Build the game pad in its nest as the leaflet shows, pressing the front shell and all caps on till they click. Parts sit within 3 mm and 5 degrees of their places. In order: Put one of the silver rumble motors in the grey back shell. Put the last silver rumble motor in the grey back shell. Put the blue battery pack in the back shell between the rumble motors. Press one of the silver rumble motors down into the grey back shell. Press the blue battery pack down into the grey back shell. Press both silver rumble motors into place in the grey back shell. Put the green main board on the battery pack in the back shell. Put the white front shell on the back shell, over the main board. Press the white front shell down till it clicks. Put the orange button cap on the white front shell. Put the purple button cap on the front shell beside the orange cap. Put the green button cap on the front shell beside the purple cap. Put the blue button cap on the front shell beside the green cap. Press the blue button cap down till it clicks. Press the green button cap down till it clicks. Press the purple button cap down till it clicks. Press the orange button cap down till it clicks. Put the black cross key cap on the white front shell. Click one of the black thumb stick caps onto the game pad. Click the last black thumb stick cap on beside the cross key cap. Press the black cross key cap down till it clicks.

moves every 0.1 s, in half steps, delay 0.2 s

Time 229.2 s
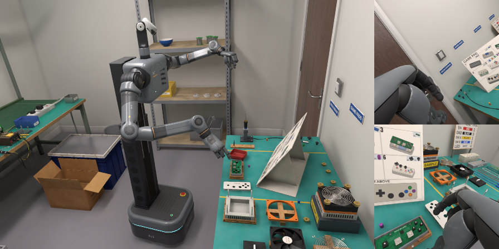C526 R529696549532591526550507413045t516504624i527588625m506543575r487540567e411652553 L572622719527590467429542556007t516471624i525437625m506456575r487460567e468621780

R480488477500464500500e474446464
R480488481500464500500e477446467
R483486482500464500500e484442468
R483488486500464500500
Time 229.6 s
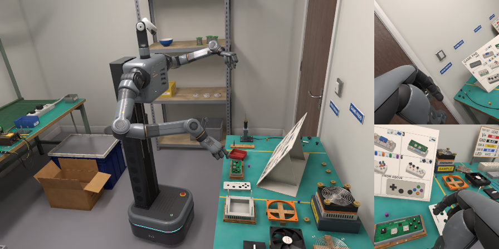C526 R525694545525591533569507428045t516504624i527588625m506543575r487540567e405641545 L572622719527590467429542556007t516471624i525437625m506456575r487460567e468621780

R484488488500464500500
R486488492500464500500
R485488494500466500500
R487490498500470500500
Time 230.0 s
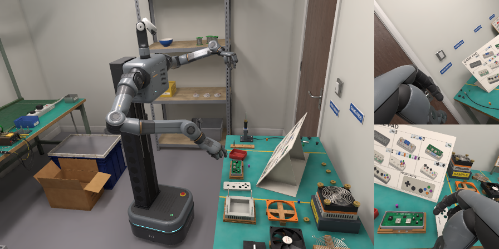C526 R521691542514591539588506452045t516504624i527588625m506543575r487540567e404629539 L572622719527590467429542556007t516471624i525437625m506456575r487460567e468621780

R491492500500474500500
R495494503500480500500
R496496502500486500500
R498498501500492500500
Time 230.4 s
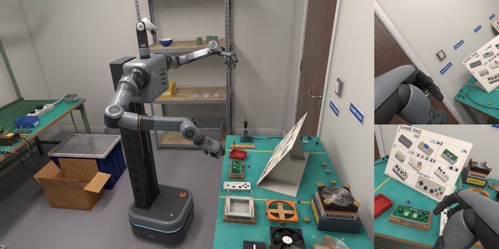C526 R519689542508591541595506469045t516504624i527588625m506543575r487540567e405623537 L572622719527590467429542556007t516471624i525437625m506456575r487460567e468621780

hold
hold
hold
B500500495
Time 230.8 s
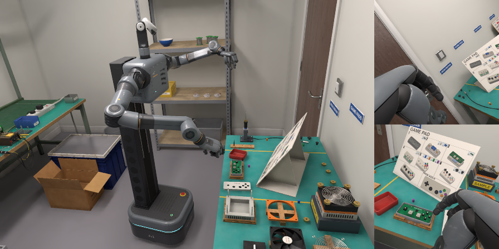C526 R518689543506591541596506473045t516504624i527588625m506543575r487540567e405623537 L572622719527590467429542556007t516471624i525437625m506456575r487460567e468621780

B500500485
B500500472
R496500497 L500500496 B500500459
B500500450
L500498496 B500500442
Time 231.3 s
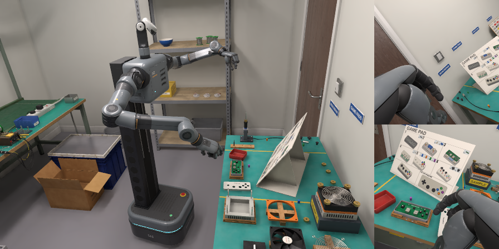C526 R510689536508591540594506467045t516504624i527588625m506543575r487540567e396622538 L576623708525590465433542561007t516471624i525437625m506456575r487460567e476621776

R499500498 L501498497500502500500 B500500436
B500500429
R497500499 B500500424
R497500499 B500500420
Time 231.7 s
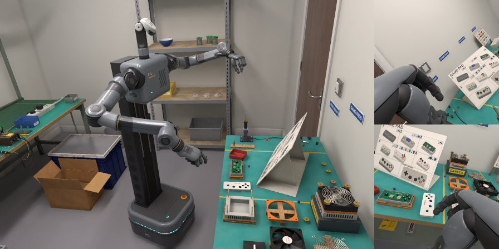C526 R488689523515591539588506452045t516504624i527588625m506543575r487540567e373622544 L581622682518590461444542571007t516471624i525437625m506456575r487460567e496621763

B500500419
B500500419
B500500422
B500500425
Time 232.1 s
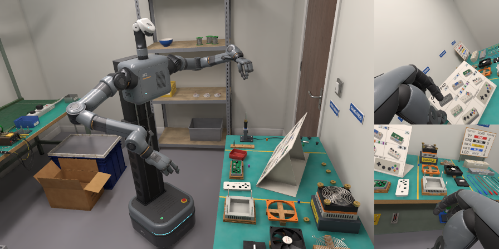C526 R453689511523591534574506433045t516504624i527588625m506543575r487540567e346622558 L581622644509590458462542582007t516471624i525437625m506456575r487460567e517621742

B500500430
B500500436
B500500445
B500500454
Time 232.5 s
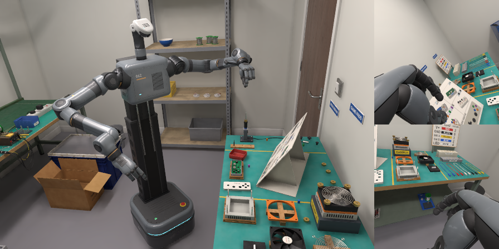C526 R419689507530591528558506419045t516504624i527588625m506543575r487540567e325622576 L572622609499590457481542589007t516471624i525437625m506456575r487460567e531621720

R503500501 B500500465
L502500504 B500500475
R503498501 B500500487
R504498500 L502500504500498500500 B501500498
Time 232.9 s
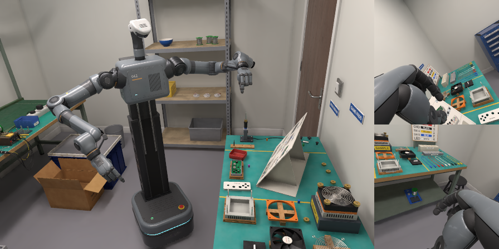C526 R398689508534591524547506412045t516504624i527588625m506543575r487540567e316622587 L564622589494590458492542590007t516471624i525437625m506456575r487460567e537621707

L502500504 B507500510
B516500524
B525501537
L506504494 B534501549
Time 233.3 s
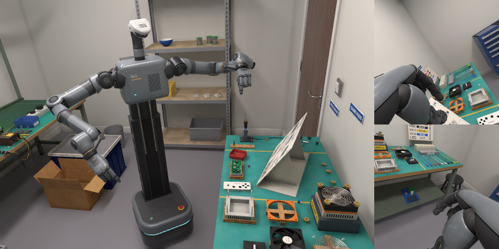C526 R401688506534591524548505412045t516504624i527588625m506543575r487540567e319623582 L566622590495590457491542590007t516471624i525437625m506456575r487460567e537621707

R506504494 L507504496 B541502557
R508502498 B547503565
L503502501 B551503572
B555504576
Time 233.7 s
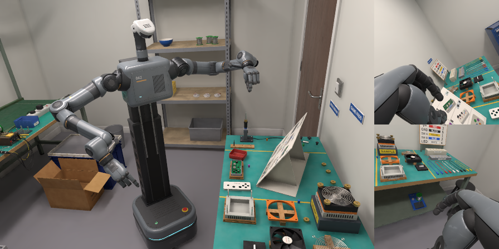C526 R430689492530591529559506420045t516504624i527588625m506543575r487540567e341623552 L581622597501590457478542588007t516471624i525437625m506456575r487460567e536621710

B557504578
B557505579
B556504576
B554504572
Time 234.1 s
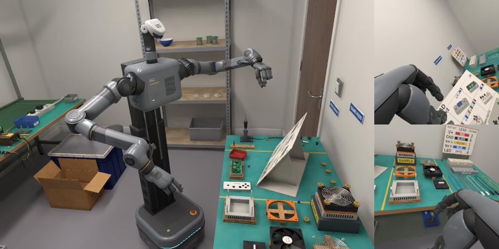C526 R487689477521591536578506438045t516504624i527588625m506543575r487540567e380623516 L606622618512590459456542580007t516471624i525437625m506456575r487460567e533621715

B550504566
B544503560
B537502549
L496498502 B530502538
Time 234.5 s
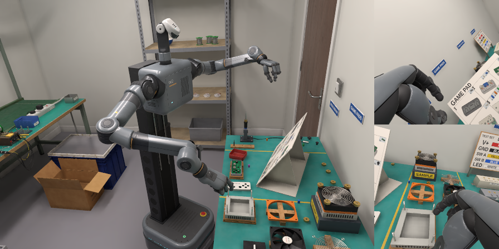C526 R535689476513591539589506455045t516504624i527588625m506543575r487540567e422623492 L622623638520590462441542569007t516471624i525437625m506456575r487460567e531621718

R493496499 B521501528
B512501516
R493498499 L495496498
hold
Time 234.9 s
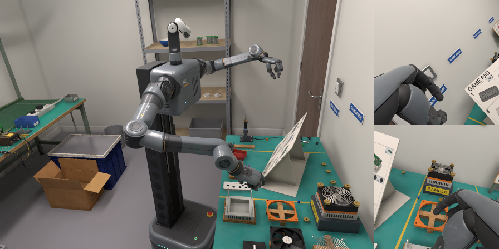C526 R555689478510591540593507463045t516504624i527588625m506543575r487540567e441623484 L628623648523590464435542563007t516471624i525437625m506456575r487460567e530621719

hold
hold
hold
hold
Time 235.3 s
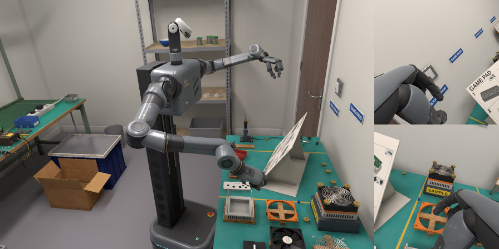C526 R554689478510591540593506463045t516504624i527588625m506543575r487540567e441623484 L627622647523590464435542564007t516471624i525437625m506456575r487460567e530621719

hold
hold
hold
hold
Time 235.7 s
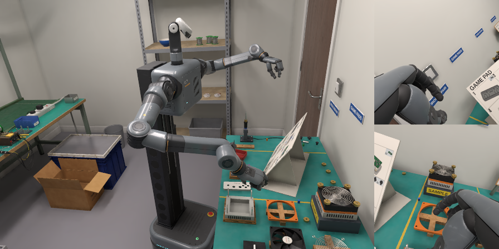C526 R554689478510591540593506463045t516504624i527588625m506543575r487540567e441623484 L628623647523590464435542563007t516471624i525437625m506456575r487460567e530621719

R501486502500492500500 B500500500
R501470506500484500500
R500464512500478500500
R498472517500472500500
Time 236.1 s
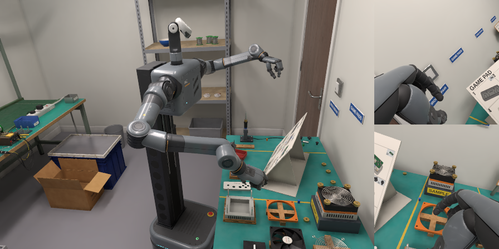C526 R555687478509591541594506467045t516504624i527588625m506543575r487540567e442621484 L627622647523590464435542563007t516471624i525437625m506456575r487460567e530621719

R499480523500466500500
R499492528500464500500
R500502530500462500500
R500510530500462500500
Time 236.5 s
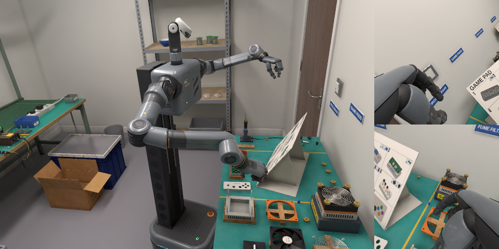C526 R554682483500591542599506488045t516504624i527588625m506543575r487540567e445621483 L627622648523590464435542563007t516471624i525437625m506456575r487460567e530621719

R499516532500462500500
R499520532501464502500
R499520532501464502500
R501520531500464500500
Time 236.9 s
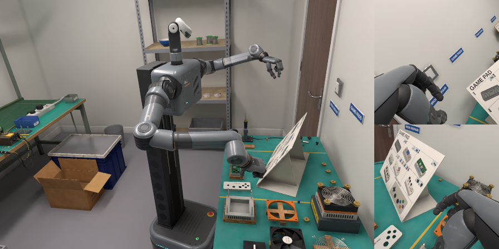C526 R553685490487591540598506519045t516504624i527588625m506543575r487540567e451626483 L627622647523590464435542563007t516471624i525437625m506456575r487460567e530621719

R499522530498464501500
R499522528498464501500
R499522528500464500500
R499522528500464500500
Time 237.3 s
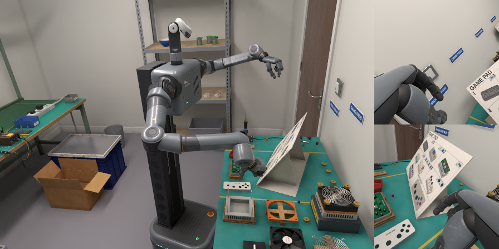C526 R553688496478591535591506542045t516504624i527588625m506543575r487540567e458631484 L627622647523590464435542563007t516471624i525437625m506456575r487460567e530621719

R499522528500462500500
R501522527500462500500
R501524527500464500500
R498524526498464501500
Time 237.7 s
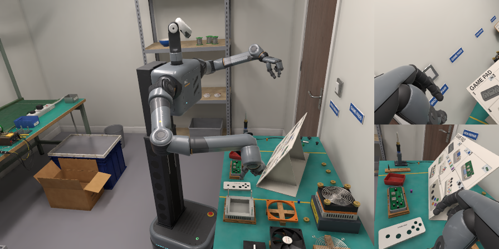C526 R553693502469591529576505565045t516504624i527588625m506543575r487540567e467635486 L627622647523590464435542563007t516471624i525437625m506456575r487460567e530621719

R498530526498464501500
R499536528500464500500
R499546530500464500500
R498558533498464501500
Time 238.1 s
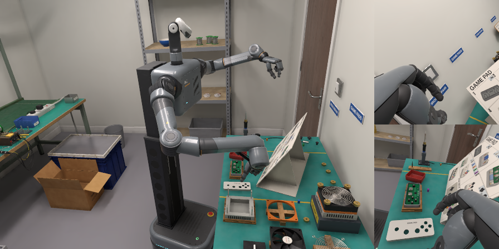C526 R552699507463591519555505583045t516504624i527588625m506543575r487540567e476638489 L627622647523590464435542563007t516471624i525437625m506456575r487460567e530621719

R499566532498470501500
R499568528500476500500e538518527
R499554519500486500500
R500536512500492500500
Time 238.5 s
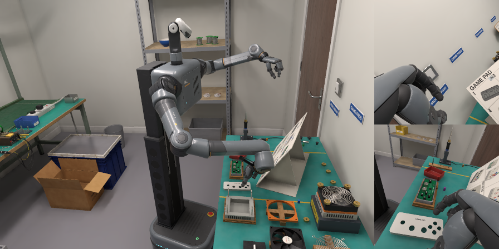C526 R552714514458591509532505595045t516504624i527588625m506543575r487540567e485643495 L627622648523590464435542563007t516471624i525437625m506456575r487460567e530621719

R498520505
R499506503
hold
hold
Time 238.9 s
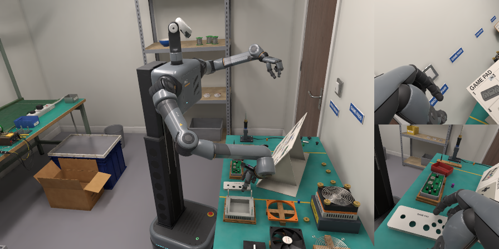C526 R552719516458590508528505596045t516504624i527588625m506543575r487540567e487644497 L627622647523590464435542563007t516471624i525437625m506456575r487460567e530621719

R490506510
R480514522500502500500
R472520532500504500500
R473520533500504500500
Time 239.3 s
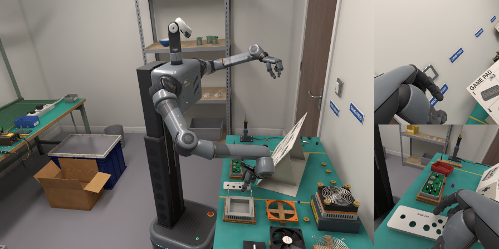C526 R550720517458590508529505596045t516504624i527588625m506543575r487540567e485645497 L628623647523590464435542563007t516471624i525437625m506456575r487460567e530621719

R480524525
R489526513
R497522504
R501516502
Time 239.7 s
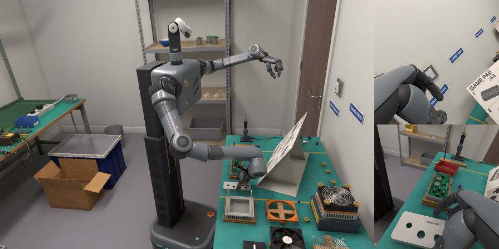C526 R545725523458591508531505595045t516504624i527588625m506543575r487540567e481648498 L627622648523590464435542563007t516471624i525437625m506456575r487460567e530621719

R500508500
hold
hold
hold
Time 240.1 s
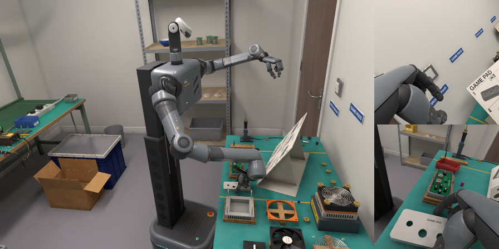C526 R546727524458591509531505595045t516504624i527587625m506543575r487540567e481648498 L627622648523590464435542563007t516471624i525437625m506456575r487460567e530621719

Rt500501500i499496501
R497502499t500503500i499494500
hold
Rt500503500
Rt500503500i499495500
Ri499495500
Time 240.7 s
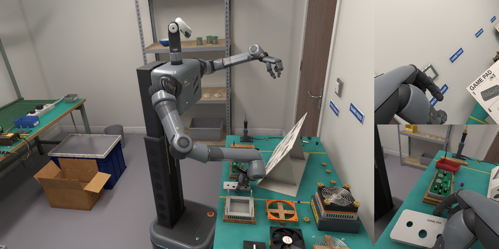C526 R545727524458591509531505595040t517507624i527583625m506543575r487540567e481648498 L627622648523590464435542563007t516471624i525437625m506456575r487460567e530621719

Rt500503500
Rt500503500i500495500
Rt500503500i500495500
Rt500503500
Rt500499500i500495500
Rt500502500i500496500
Rt500509500i499490499m500500497r500500498
R499500498t501516499i499485498r500500497
R499484498i499484498m500500497
R497466499t501517498i499484497m500500497r500500497
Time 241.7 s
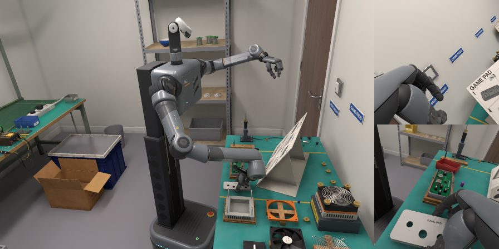C526 R545727524458590509531505595035t516510624i526579625m506544572r487540564e481648498 L627622648523590464435542563007t516471624i525437625m506456575r487460567e530621719

R499458498m500500497r500500497
R498464501m500500497
R500478500t503516499m500500497r500500497
hold
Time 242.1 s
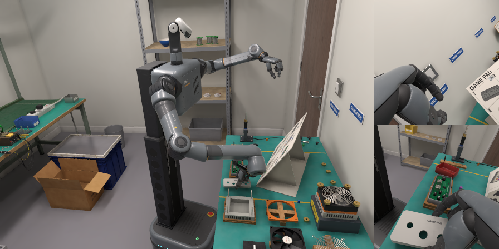C526 R545719524459591508531505595034t515510623i526578625m506544569r487540561e478646496 L627622647523590464435542563007t516471624i525437625m506456575r487460567e530621719

Rm500500497r500501497
R500500500
R501498502i499485498m500500497r500501498
R502488504500506500500
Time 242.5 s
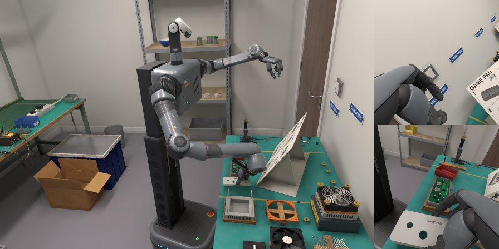C526 R545719524458590508531505595034t516510624i526578625m506544566r487541558e478646495 L628622647523590464435542563007t516471624i525437625m506456575r487460567e530621719

R503476505500514500500
R504470507500522500500t504516498m500501499r500501499
R505468509502528499500e468488483
R505472509502534499500
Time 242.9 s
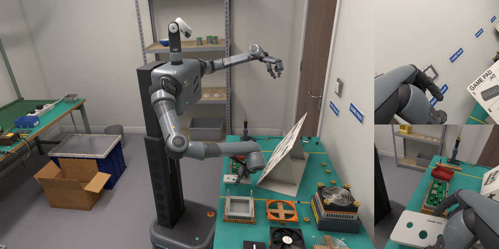C526 R546715525459590512539506592034t516510624i526579625m506544564r487542557e475645494 L627622648523590464435542563007t516471624i525437625m506456575r487460567e530621719

R506480511500536500500
R508486510500536500500
R508490510500534500500
R505494509500536500500
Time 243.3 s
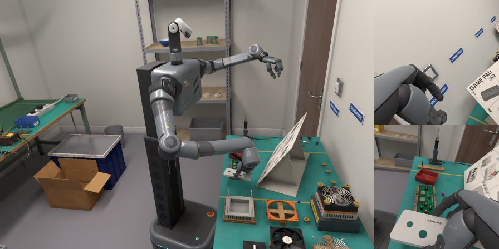C526 R548710527464591522561506579035t517511623i526579625m506545563r486542556e468643491 L627622647523590464435542563007t516471624i525437625m506456575r487460567e530621719

R505496509502536499500
R504498507501536497500
R505498509499536498500
R503498510500536500500
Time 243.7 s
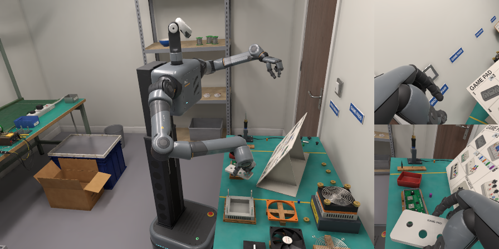C526 R549709529471591531580506560035t517511623i526579625m506545563r486542556e460644491 L627622647523590464435542563007t516471624i525437625m506456575r487460567e530621719

R505498509500534500500
R505498509500534500500
R503500510500536500500
R502500508500536500500
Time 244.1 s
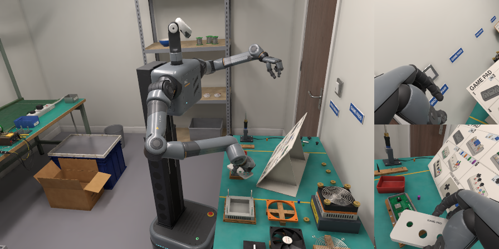C526 R551709531479591536593506537035t517511623i526579625m506545563r486542556e453644492 L627622647523590464435542563007t516471624i525437625m506456575r487460567e530621719

R503500510500536500500
R503498510500536500500t501516499r500501500
R504498511500536500500
R506500511502534499500
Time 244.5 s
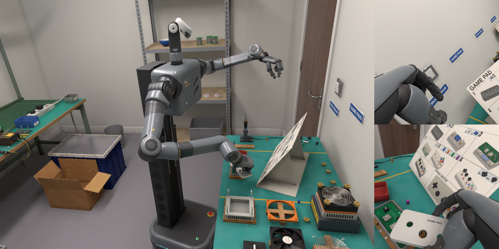C526 R552709533489591540599507511035t517511623i526579625m506545563r486542556e446647495 L627622647523590464435542563007t516471624i525437625m506456575r487460567e530621719

R506502511500534500500
R506506511500536500500
R506508511500536500500
R506512511499532498500
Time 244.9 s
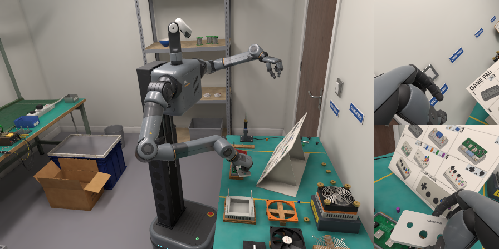C526 R553709535500591542599507485034t516511623i526579625m506545563r486543556e441654504 L627622647523590464435542563007t516471624i525437625m506456575r487460567e530621719

R506514511499526498500
R506518511500518500500
R505516509500512500500e501516522
R503510505t504516499i499484497
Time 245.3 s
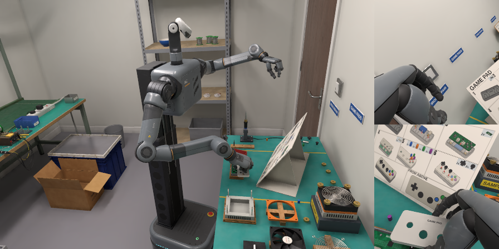C526 R555712537509591541594507465034t516511623i526579625m506545563r486543556e439662514 L627622648523590464435542563007t516471624i525437625m506456575r487460567e530621719

R501504502500502500500
hold
hold
hold
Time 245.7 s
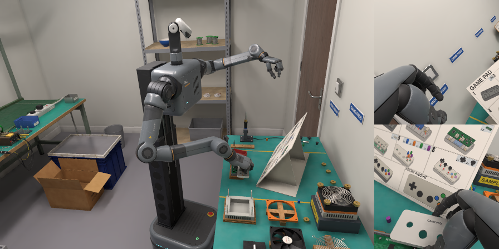C526 R555714538510591540593507463035t517510624i526578625m506545563r486543556e439663515 L627622647523590464435542563007t516471624i525437625m506456575r487460567e530621719

R495500516499500498500
R490502535498500496500
R483504553495500496500
R482506562495500496500
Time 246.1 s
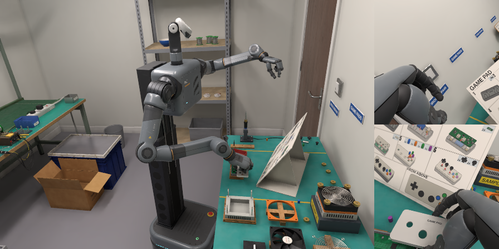C526 R554714541511591540593506463035t517510624i526578625m506545563r486543556e438664518 L628622647523590464435542563007t516471624i525437625m506456575r487460567e530621719

R481506565497500495500
R483508557497500495500
R489514538
R493520520499500498500
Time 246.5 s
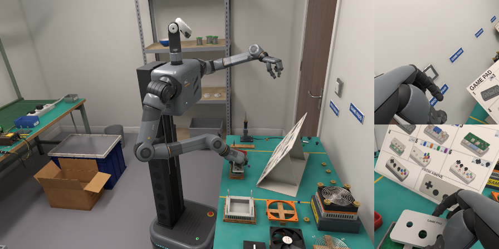C526 R551715554514592537593501462035t517510624i526578625m506545563r486543556e433667528 L627622648523590464435542563007t516471624i525437625m506456575r487460567e530621719

R498514508
hold
hold
R499500498
